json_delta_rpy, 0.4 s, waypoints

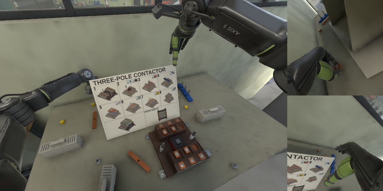R 581 -81 325, 0 0 -100, 100 0 0, 96, tips 15 -12 123, 21 106 124, 4 106 125, -13 107 122, -28 104 102. L 573 257 27, 1 1 -100, -39 92 0, 5, tips 15 -31 124, 16 -59 126, 7 -44 65, -10 -41 57, -22 -40 53. Base. Camera 106 9 535, 71 7 -70, 9 -100 0

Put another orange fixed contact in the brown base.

{"right": {"position": {"x": -0.5, "y": 0.3, "z": 0.3}, "rotation": {"roll": 0.1, "pitch": 0.0, "yaw": 0.0}}, "left": {"position": {"x": -46.1, "y": 32.1, "z": 1.9}, "rotation": {"roll": -0.4, "pitch": 0.0, "yaw": 0.0}, "grip": 0.00, "thumb": {"thumb_x": 1.9, "thumb_y": -13.3, "thumb_z": -3.3}, "index": {"index_x": 2.1, "index_y": 12.7, "index_z": -4.0}, "middle": {"middle_x": 0.0, "middle_y": -1.0, "middle_z": -1.5}, "ring": {"ring_x": 0.0, "ring_y": -0.6, "ring_z": -1.1}, "little": {"little_x": 0.2, "little_y": -0.5, "little_z": -1.1}}, "base": {"forward": 0.1, "left": 0.1, "turn_left": 0.0}}
